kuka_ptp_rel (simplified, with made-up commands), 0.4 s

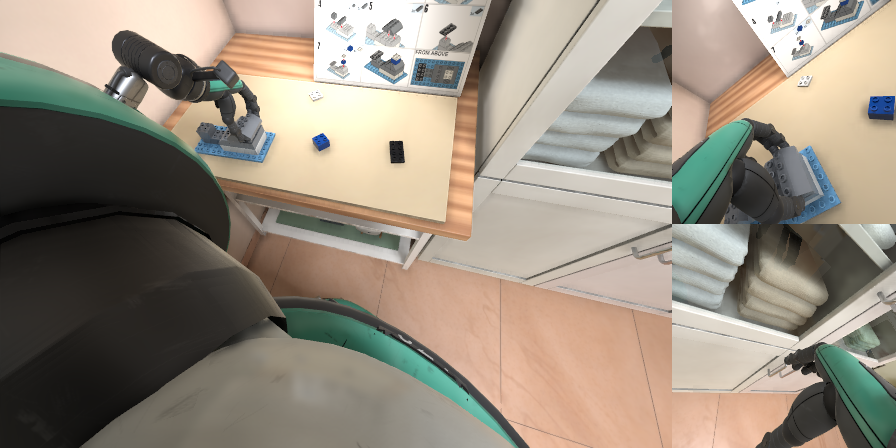R joints 97 80 -97 111 -121 58 -129, 527 -359 115, -1 0 -100, 99 -17 -1, 96, tips 15 -12 123, 21 106 124, 4 106 125, -13 107 122, -28 104 102. L joints -37 45 51 129 52 -72 22, 349 483 86, -1 -3 -100, -93 -36 2, 57, tips 15 -12 124, 24 -84 125, 6 -84 125, -11 -43 56, -22 -42 51. Torso joints 235. Base. Camera 112 39 465, 32 30 -90, 56 -82 -8

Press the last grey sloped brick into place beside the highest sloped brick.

R: PTP_REL {A1 0.00, A2 0.05, A3 0.01, A4 0.04, A5 0.00, A6 -0.01, A7 -0.01}
L: PTP_REL {A1 -0.30, A2 -0.55, A3 -0.65, A4 -0.06, A5 -2.18, A6 1.12, A7 0.37}
L: GRIP(42.2)
